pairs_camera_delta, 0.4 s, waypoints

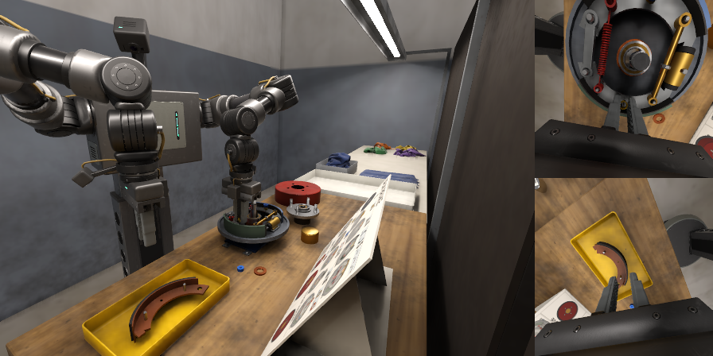R -240 116 503, -2 96 27, -67 -22 71, 22. L -81 122 766, -5 95 30, 85 19 -48, 13. Base. Camera 425, 2 -96 -27

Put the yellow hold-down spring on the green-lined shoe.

R: position x=-16 y=+3 z=-13 rotation rx=+0.0 ry=+0.0 rz=+0.1 | L: position x=+2 y=-20 z=-6 rotation rx=+0.2 ry=+0.6 rz=+0.0 grip=+15 | base forward=+0 left=+0 turn_left=+0.0
